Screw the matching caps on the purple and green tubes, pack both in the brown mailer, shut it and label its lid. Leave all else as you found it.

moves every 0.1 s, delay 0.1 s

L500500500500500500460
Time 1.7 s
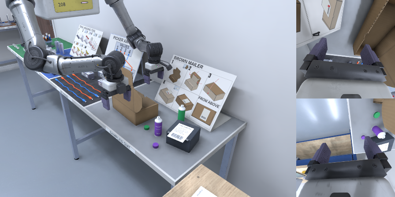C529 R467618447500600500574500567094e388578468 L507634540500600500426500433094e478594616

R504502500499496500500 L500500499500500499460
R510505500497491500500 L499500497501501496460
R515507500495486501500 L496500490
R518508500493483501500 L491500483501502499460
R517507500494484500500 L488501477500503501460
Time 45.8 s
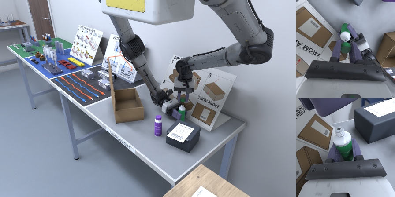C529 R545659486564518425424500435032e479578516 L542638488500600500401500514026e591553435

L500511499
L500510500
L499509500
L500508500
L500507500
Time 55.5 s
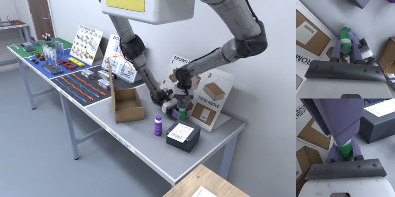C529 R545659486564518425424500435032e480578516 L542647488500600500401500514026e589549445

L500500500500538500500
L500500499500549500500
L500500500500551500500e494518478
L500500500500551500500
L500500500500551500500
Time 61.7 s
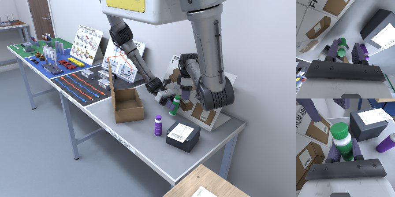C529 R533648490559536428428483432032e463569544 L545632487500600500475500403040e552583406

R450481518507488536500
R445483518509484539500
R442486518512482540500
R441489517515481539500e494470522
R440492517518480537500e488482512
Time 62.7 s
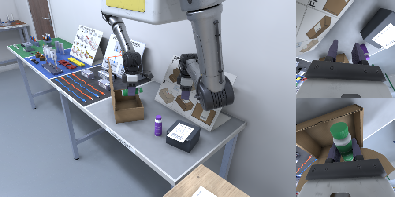C529 R474639507491599490519491402032e449543570 L545632487500600500475500403040e552583406

R488523502505497506500
R497516501
hold
R500500500
hold
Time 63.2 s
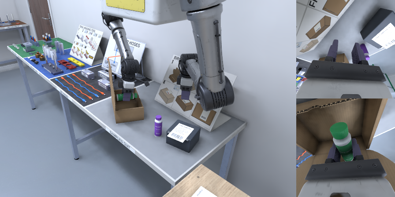C529 R469646508483598496524500403032e450548566 L545632487500600500475500403040e552583406

R500502500
R497509499
R495517498
R496528498
R499536499e505519484
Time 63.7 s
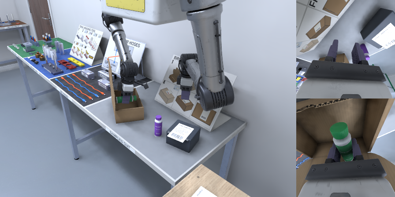C529 R467651507483598496524500403032e451550565 L545632487500600500475500403040e552583406

R500535499e505519484
R500530500e505516485
R500523501
R500517500500500500514
R500509500
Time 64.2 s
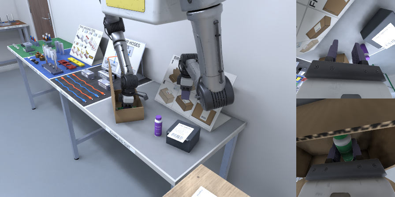C529 R467668507483598496524500403032e454559557 L545632487500600500475500403040e552583406

hold
hold
hold
hold
hold
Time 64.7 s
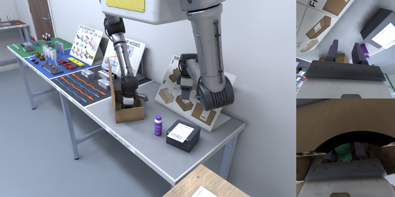C529 R467669507483598496524500403046e454560556 L545632487500600500475500403040e552583406

hold
hold
R500488500
R500474500
R500459501e490479520
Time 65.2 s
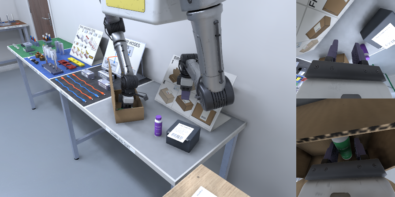C529 R467665507483598496524500403046e454559557 L545632487500600500475500403040e552583406

R502450500498502498500e487474523
R512450497490509490500e487468525
R525457494482517482509e490466524
R535472490478524475500e498473518
R541485486476529470500e509483511
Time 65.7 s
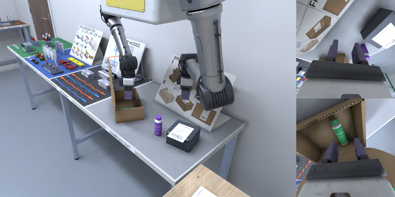C529 R474642505500598480505480402046e448544569 L545632488500600500475500403040e552583406

R542495482476531469500
R542500480477531468500
R541504477478531467500
R538508475478531468500
R535512473477531469500
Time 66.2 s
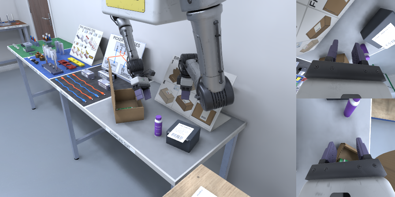C529 R496641495526570434435462434055e460542570 L545632487500600500475500403040e552583406

R532514472477531470500
R524516472479529474500e537537454
R519518474480527477500e536538446
R514518476483522482500e527536443
R507518478487517487500
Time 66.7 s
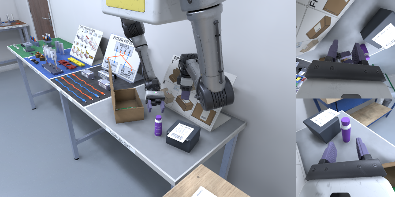C529 R511650481506527404401490491055e480560548 L545632487500600500475500403040e552583406

R502515479492511492500
R501513480497505496500
R500509487
hold
hold
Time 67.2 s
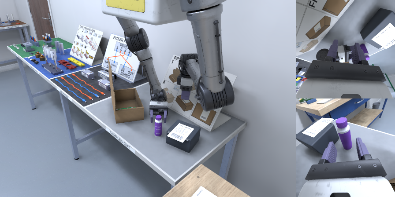C529 R512656471494517402400500506055e485572526 L545632487500600500475500403040e552583406

hold
R500505492
R499510483
R498509475
R498505474
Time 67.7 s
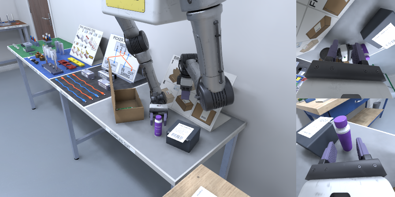C529 R511659467494518402400500506055e485574522 L545632487500600500475500403040e552583406

R498503479
R499501484
R499500491
hold
hold
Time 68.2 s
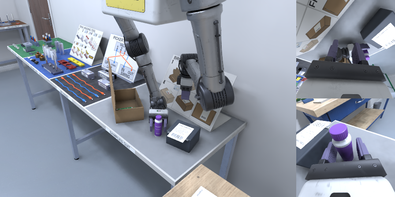C529 R511659458495518402400500506055e485576516 L545632487500600500475500403040e552583406

R500500500500500500496
hold
hold
hold
R500500501500500500496
hold
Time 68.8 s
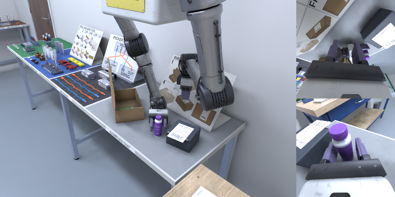C529 R511659458495518402400500506051e485576516 L545632487500600500475500403040e552583406

R500500500500500500496
hold
R500500500500500500496
hold
R500500500500500500496
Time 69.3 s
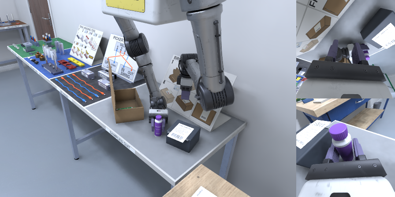C529 R511659458495518402400500506039e485576516 L545632487500600500475500403040e552583406

hold
R500500500500500500496
hold
hold
R500500500500500500496
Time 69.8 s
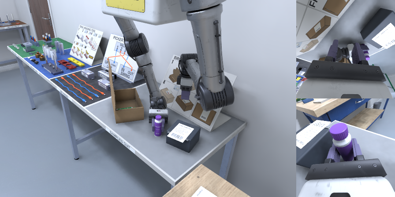C529 R511659458495518402400500506033e485576516 L545632487500600500475500403040e552583406

hold
R500500500500500500505
hold
R500499500 L499499500
R500493500 L496498503500504500500
R501485501500499501500 L493498504500508500500
R502474505500497501500 L498500502500507500500
R503464508501494502500 L505502497500505500500e505498497
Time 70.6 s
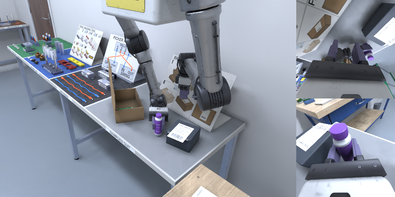C529 R511655458496518402400499504032e486573522 L543631488500600500468500405040e550584407

R506459513502490503500 L506502496e508498497
R508458517503486504500 L503501498500501500500e504499499
R507463518502485504500e474479543
R507469516502487504500e473484532
R506477512501490503500e478489522
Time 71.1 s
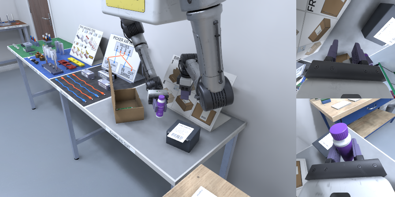C529 R514635466516523404402493482032e479560549 L545632487500600500464500407040e552583406

R505484508501493502500e482493514
R502491504501496501500
hold
hold
hold
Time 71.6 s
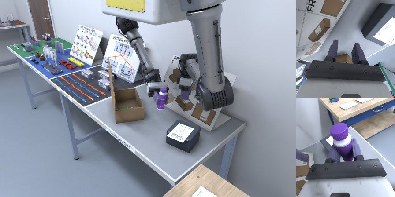C529 R516628469524525406404491474032e471556556 L545632487500600500465500406040e552583406

hold
B500493496
B500480489
B501464480
B502452474
B502447471
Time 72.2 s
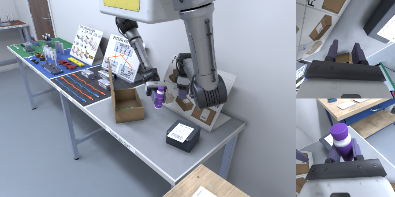C529 R512628473520525405403491477032e469557562 L542632491500600500462500408040e545583410

R500500501 B503448472
B504456476
L500500499 B504469483
B502486492
hold
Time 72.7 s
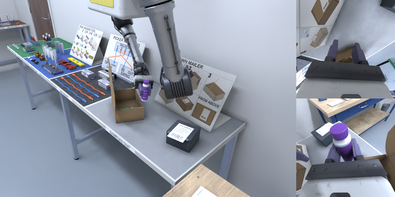C529 R495629491512525404401491486032e462557582 L526632506500600501453500412040e524583424

hold
hold
hold
hold
hold
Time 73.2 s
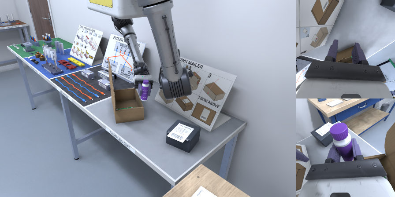C529 R495628491511525404401491486032e462557583 L527632506500600500453500412040e523583424

R499500505503494504500
R497499511507487509500
R492498518512480516500
R489497522516474522500
R485497526518471526500
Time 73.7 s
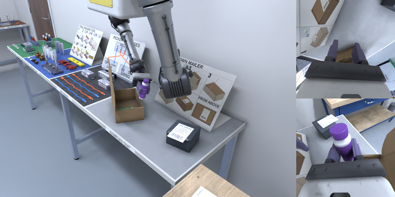C529 R494628495523537410407481468032e455554588 L527632506500600500453500412040e523583424

R480497528518470528500
R477498529518469530500
R475501529519470531500e467497505
R473504529520472532500e478500501
R471508528520473532500
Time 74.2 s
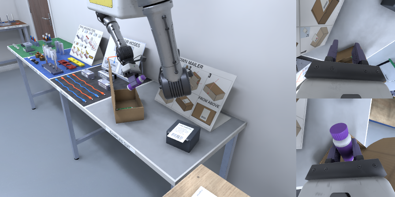C529 R483627510532579448458463417032e435549596 L527632506500600500453500412040e523583424

R470514528520474531500
R471520527520477531500
R475527523519482527500
R481532517515487521500
R488532510509492513500e508516486
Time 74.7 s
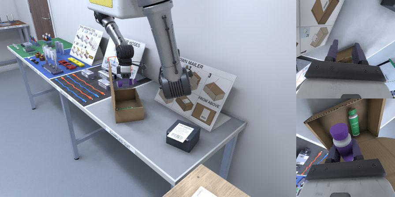C529 R467635524495599488515489402032e435552594 L527632506500600500453500412040e523583424

R496526504504497505500e503513488
R499514501502499501500
hold
R500501501
R500501500
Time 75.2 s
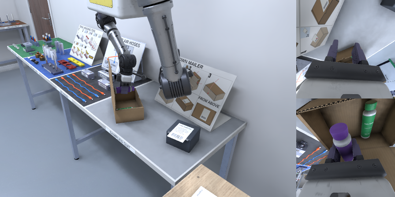C529 R464646527483599496524500403032e437557589 L527632506500600500453500412040e523583424

R500502499
R498508498
R496517497
R496528497
R498536499
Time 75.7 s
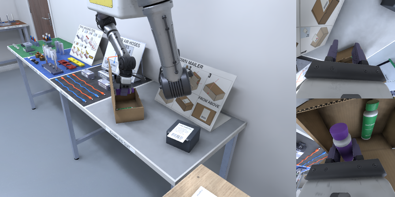C529 R463650526483598496524500403032e437559587 L527632506500600500453500412040e523583424

R500536500
R500530500e503513485
R500523501e501510488
R500516500500500500514e501507491
R500509500
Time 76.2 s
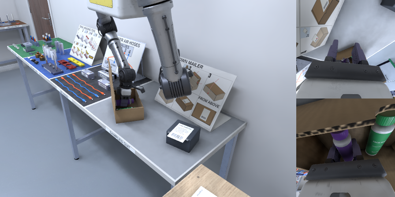C529 R462667526483598496524500403032e439566579 L527632506500600500453500412040e523583424

R500503500
hold
hold
hold
hold
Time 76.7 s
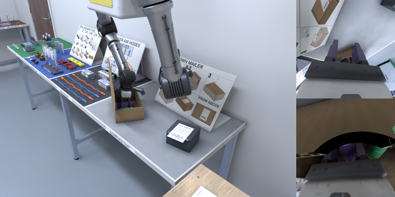C529 R462669526483598496524500403046e440567578 L527632506500600500453500412040e523583424

hold
R500487500 L493497497502492505492
R500472500 L484494493504483511500
R500457500 L473490488507471513500
R500447501500497501500e490479523 L463487483511461511500
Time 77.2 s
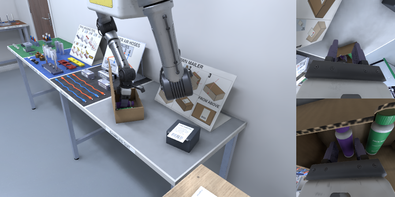C529 R463663526483599496524500403046e439564581 L524630504492600503464500407040e525583421

R501445504501480503500e482480522 L456485479515455506500
R501447510503462505486e475480520 L453485476517453500500
R502448520505453503500e467476520 L451485475517452495500
R502448529506451499500e460470521 L450485475517452492500
R496452537505449497500e452463521 L448485474516452489500
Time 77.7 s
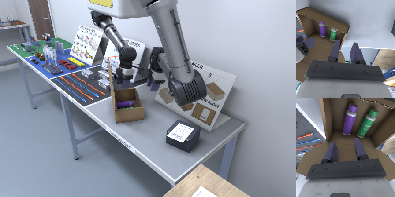C529 R463635531482598492565505424046e428552593 L501623493479597515544523413032e531579407

R488458541503449496500 L447484474513452486500
R474467539500453497500 L447483476510453484500
R463474533498459497500 L447483478507455483500
R458482520497469497500 L452485481502460484500
R460488508497479498500 L460489486499467487500
